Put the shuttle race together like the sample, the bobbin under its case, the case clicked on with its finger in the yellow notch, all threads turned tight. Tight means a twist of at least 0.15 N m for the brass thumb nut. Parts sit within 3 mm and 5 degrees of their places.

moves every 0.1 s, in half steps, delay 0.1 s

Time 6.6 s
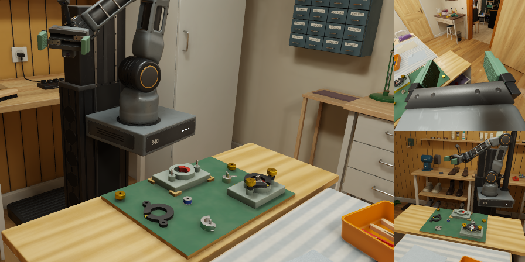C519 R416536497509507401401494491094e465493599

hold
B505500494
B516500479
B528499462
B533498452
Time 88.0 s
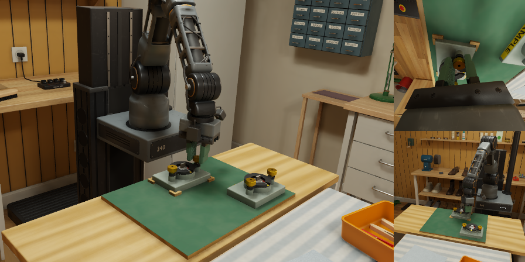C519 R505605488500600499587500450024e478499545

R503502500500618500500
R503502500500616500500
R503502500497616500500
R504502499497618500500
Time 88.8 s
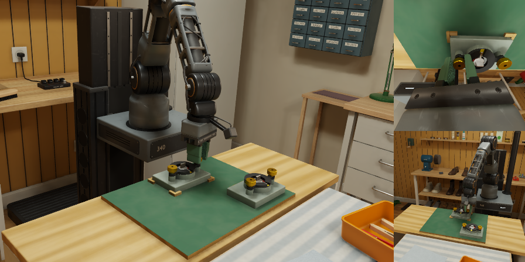C519 R505605489499600500438500422024e478499545

R503502498500526500500
hold
hold
hold
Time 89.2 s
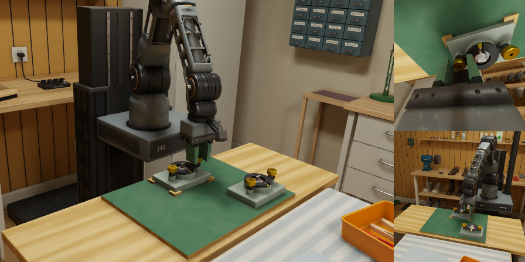C519 R506605489499600500423500436031e478499545

R500498500499492498500
R500498500500450500500
R500500500500406500500
R500500500500386500500
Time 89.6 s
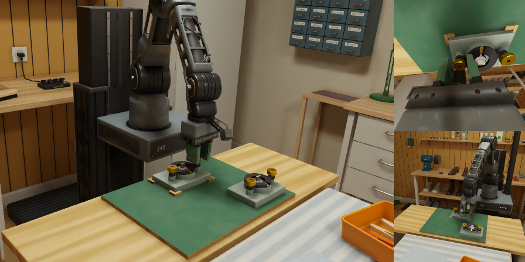C519 R506605489500600500442500419031e478499545

R500500500500382500500
R500500500500378500500
R500500500500376500500
R500500500501378502500
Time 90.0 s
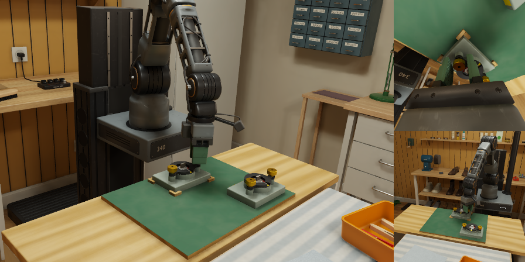C519 R506605489500600499526499403031e478499545

R500500500501380502500
R500500500501378502500
R499500498502380499500
R500500500502380499500
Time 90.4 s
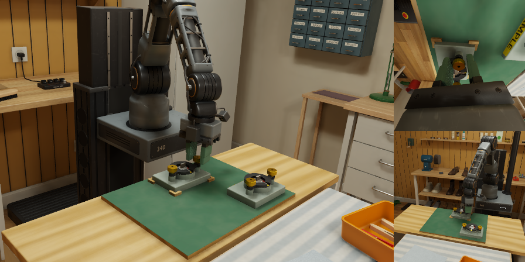C519 R506605489499600499592500460031e478499545

R500500500500380500500
R500500500501380502500
R500500500501380502500
R500500500500380500500
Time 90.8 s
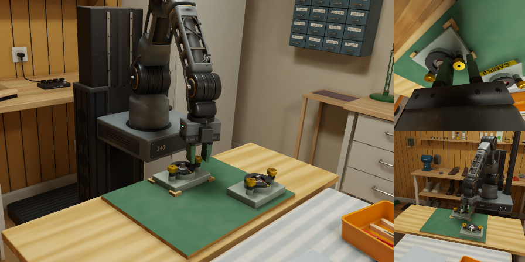C519 R506605489499600500589501547031e478499545

R500500500500380500500
R500500500501380502500
R500500500501378502500
R500500500502378499500
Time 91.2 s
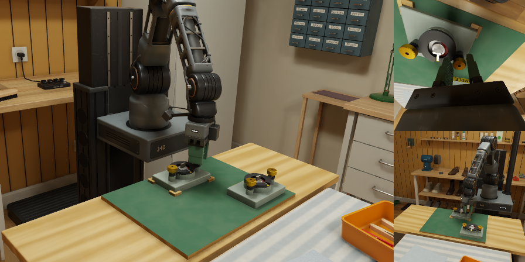C519 R506605489499600499519501598031e478499545

R500500500502380499500
R500500500500380500500
R500500500500380500500
R500500500500380500500
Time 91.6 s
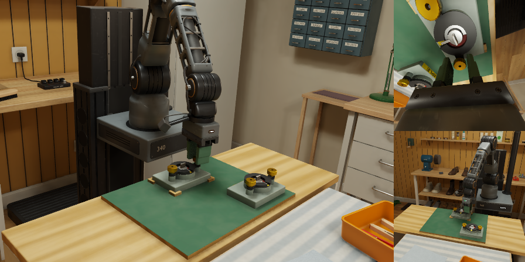C519 R506605489500600499435500576031e478499545

R499500498501380502500
R500500500501378502500
R500500500500386500489
R500500500500430500500
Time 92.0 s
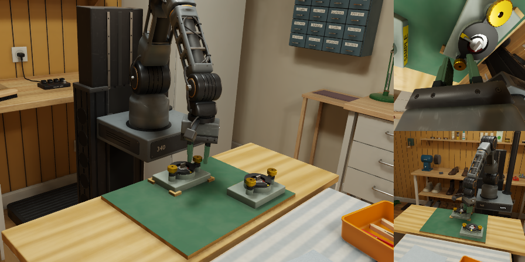C519 R506605488499600500400499498031e478499545

R500498500500474500500
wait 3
R500500500500500500495
hold
hold
R500500500500550500500
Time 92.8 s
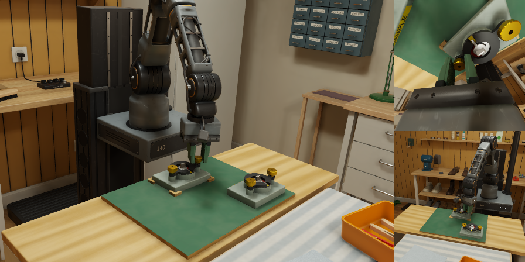C519 R505605488499600499403499476024e478499545

R500500500500600500500
R500500500499618498500
R503500500499620498500
R503500500500620500500
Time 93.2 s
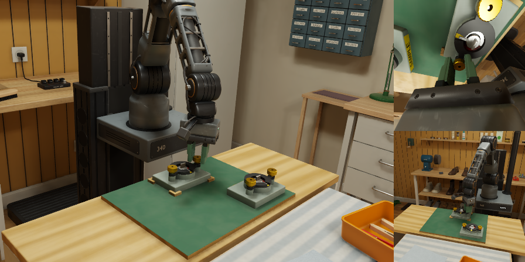C519 R505605488500600500406500534024e478499545

R503500500500620500500
R503500500500620500500
R503500500498620501500
R502500499497620500500
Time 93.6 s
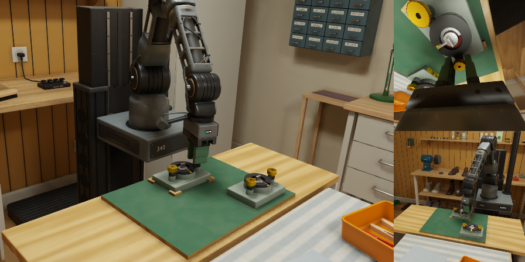C519 R505605489500600500468500595024e478499545

R503500498499622498500
R503498498499622498500
R503498498497620500500
R503498498497622500500
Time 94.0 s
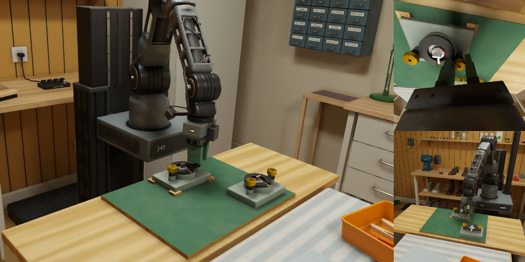C519 R505605489499600500553500585024e478499545

R503498498497620500500
R503498498499620498500
R502498496497620500500
R500498497497620500500
